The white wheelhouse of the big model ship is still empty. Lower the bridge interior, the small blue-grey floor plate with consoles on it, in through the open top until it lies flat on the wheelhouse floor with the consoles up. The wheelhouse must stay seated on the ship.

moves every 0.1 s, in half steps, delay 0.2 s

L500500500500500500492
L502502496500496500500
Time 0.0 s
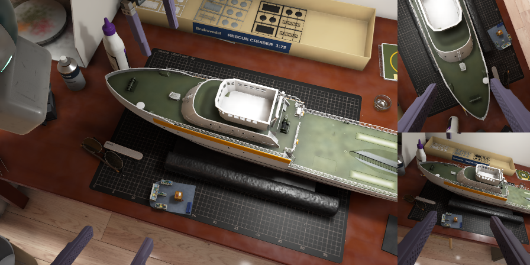C562 R469630279525558577597487479080e401607245 L478642378515597483444495417080e449604436

L504502491498492501484
L507504481496486500500
L508508471494480502500
L509512469494476502492e523454495
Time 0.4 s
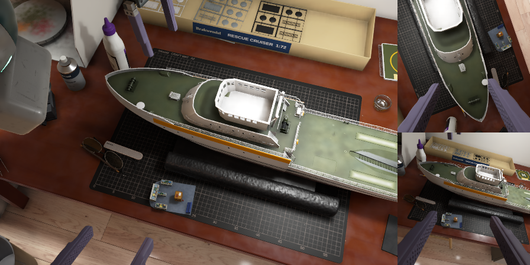C562 R469630279525558577597487479080e401607245 L478642377516597483447494415068e450603436

L511514469495472503500e529502482
L510516463495472503500e534552464
L510518456495472503492
L510524451497468502500
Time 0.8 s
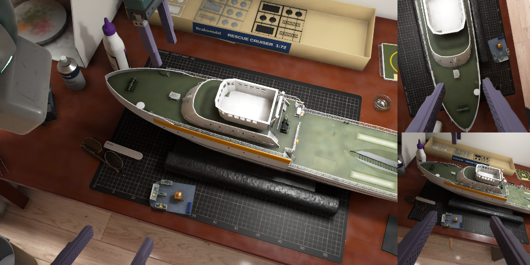C562 R469631279525558577597487479080e401607245 L480645371517597483463490408056e454597435

L511532443499462503492e542558428
L510540437502460503500e542544421
L508546434504460502491e540534413
L503556430509464499500e538528410
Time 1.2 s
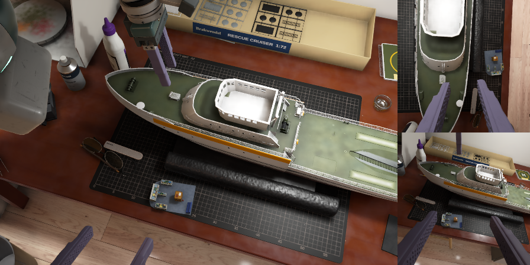C562 R468630279525558577597487479080e401607245 L482651360519597486486488402040e462611423

L501564426512468497500e535518402
L497572424515476493500e529512399
L495578428517484489500e519510398
L492584432517494482500e502520402
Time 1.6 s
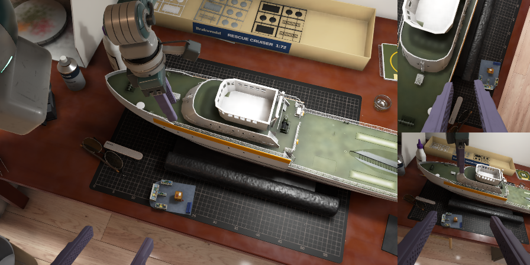C562 R469630279525558577597487479080e401607245 L483662346521598497510495401031e470617404

L491584437514502477500
L486584445509510473500
L486582452506516468500
L487578461501522468500
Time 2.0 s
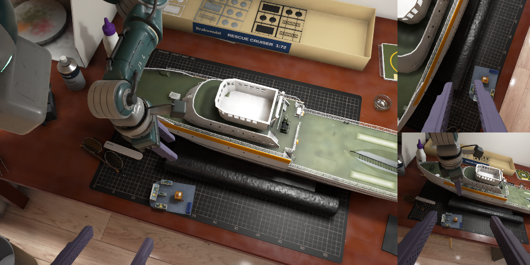C562 R469630279525558577597487479080e401607245 L482678332534594509513505401031e471621384

L487572468499524468500
L488568477495526470500
L488562481493526471500
L491554486493524474500
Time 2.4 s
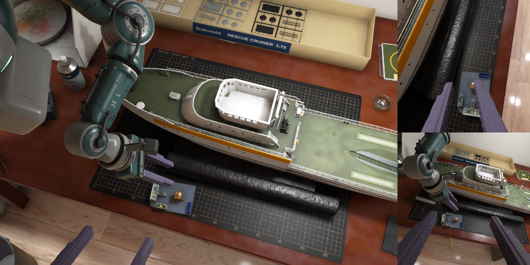C562 R469630279525558577597487479080e401607245 L480693325556583504501505400031e464628374

L492544491493520478500
L494530494493516485500
L496518498495510492500
hold
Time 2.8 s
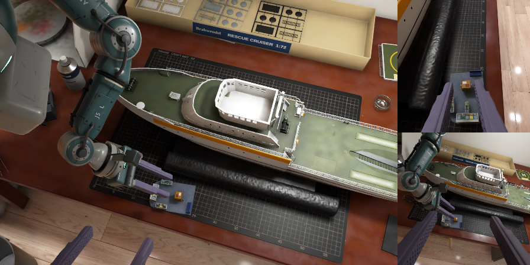C562 R468630279525558577597487479080e401607245 L478703322569572491486501401031e457634372

L500504500499502498500
hold
hold
hold
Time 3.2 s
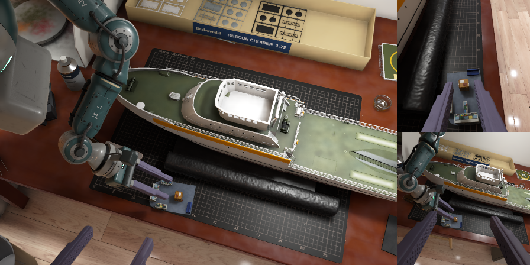C562 R469630279525558577597487479080e401607245 L478705322571569487482500402031e456635373

L507510500
L513524499
L518538495
L520544494
L521542496
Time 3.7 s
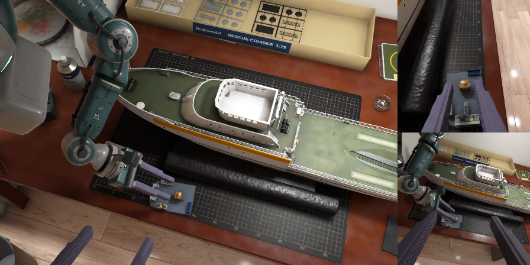C562 R469630279525558577597487479080e401607245 L479707322571569487482500402031e455636373

L515534498
L511522498
L506512498
L503506501
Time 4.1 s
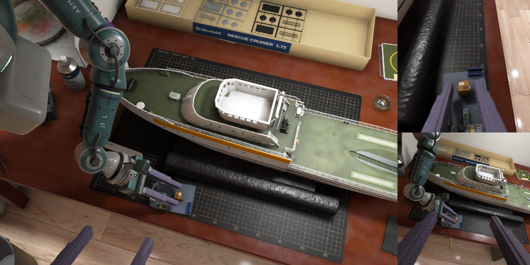C562 R469630279525558577597487479080e401607245 L483715321571569487482500402031e451637369

hold
hold
L500500500500500500485
hold
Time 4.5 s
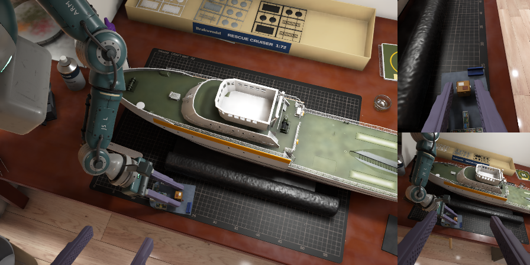C562 R469630279525558577597487479080e401607245 L484717321571569487482500402031e450638368

hold
hold
hold
hold
hold
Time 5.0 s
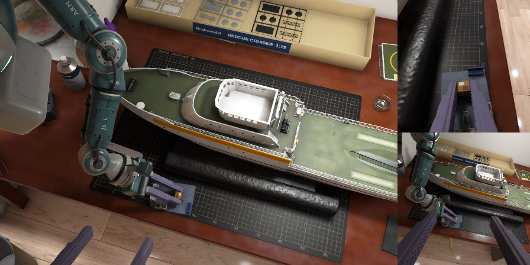C562 R469630279525558577597487479080e401607245 L484717321571569487482500402019e450638368

L500500500500500500497
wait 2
L502490499500500500496
L502476499
L503452501
L505432504
L510414508500502500500
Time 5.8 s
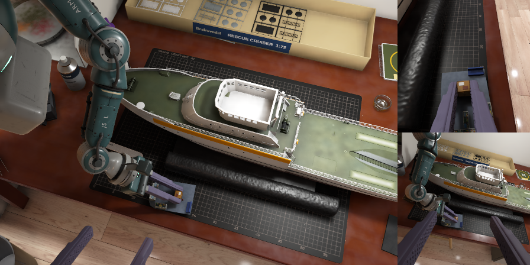C562 R468630279525558577597487479080e401607245 L484714321571569487482500402018e451637369

L515404512
L521400518502504499500
L524400523502504499500
L533404529499506498500
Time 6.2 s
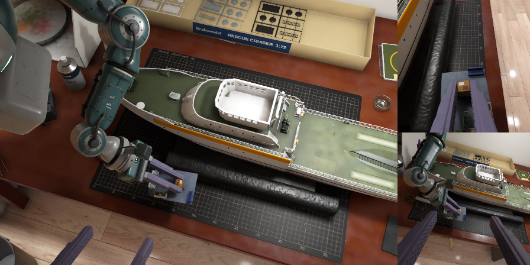C562 R469630279525558577597487479080e401607245 L486697322570570486481499402018e461632377

L537410533499506498500
L545416540502506499500
L550420546502504499500
L556430552500504500500
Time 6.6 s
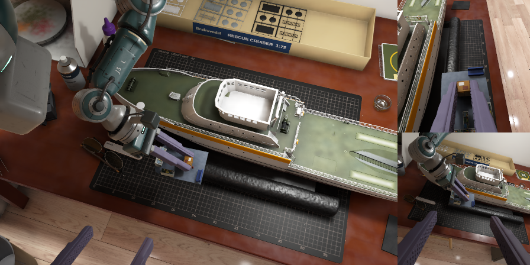C562 R468630279525558577597487479080e401607245 L492678328570570482476499403018e470622387

L561438556500506500500
L565452561500506500500
L569462565499506498500
L573476567499504498500
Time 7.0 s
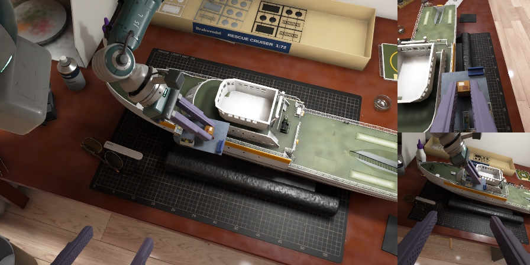C562 R469630279525558577597487479080e401607245 L504664339569570480472500404018e474610402

L573486567500504500500
L565496561
L554504551500502500500
L537508536
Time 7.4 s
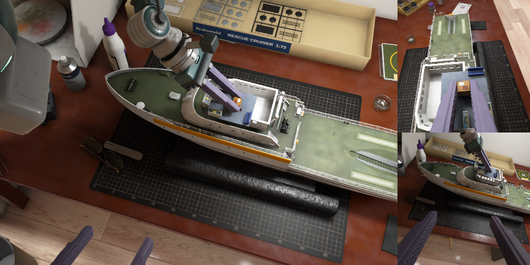C562 R469630279525558577597487479080e401607245 L518660352568570478469499405018e470601417

L523506521
L509504511
hold
hold
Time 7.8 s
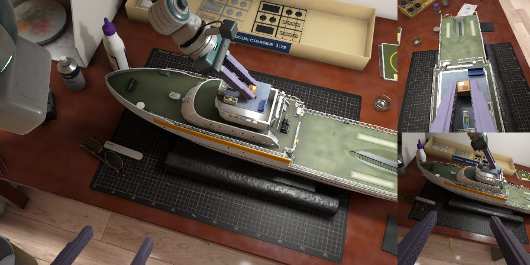C562 R469630279525558577597487479080e401607245 L525661359568569477469499405018e467599422

hold
L503508498
L508516497
L510528496
L508536497
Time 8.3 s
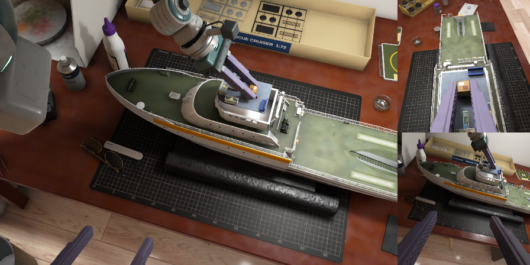C562 R469630279525558577597487479080e401607245 L526662359568570477469499405018e467599422

L503540498
L502538499
L502534499
L502532499
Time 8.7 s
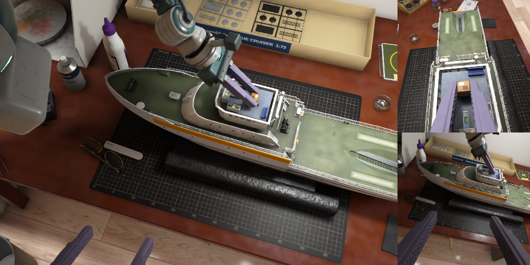C562 R469630279525558577597487479080e401607245 L527669358568570477469499405018e468602419

L500528500
L500522500
L500514500
L502508499
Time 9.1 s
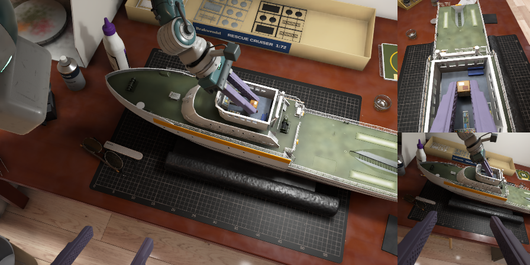C562 R469630279525558577597487479080e401607245 L527675358568569477469499405018e469605417

L500504500
hold
hold
L500500500500500500510
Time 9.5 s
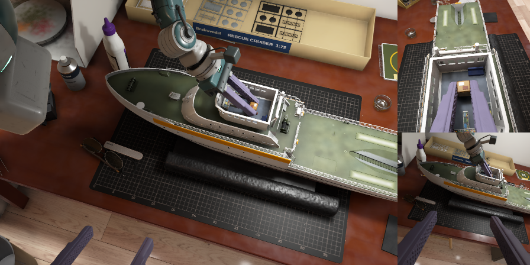C562 R469630279525558577597487479080e401607245 L527676358568569477469500405018e469607416

L500500500500500500509
hold
hold
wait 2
L498496501
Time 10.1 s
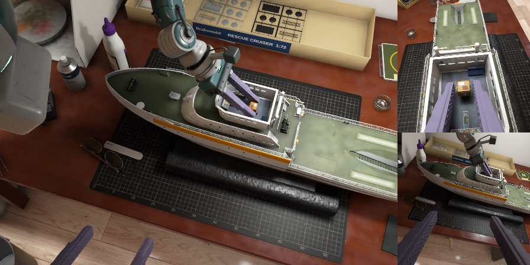C562 R469630279525558577597487479080e401607245 L527677358568569477469500405027e469607416

L497490502
L490478504
L484462505
L478446507
L475432509
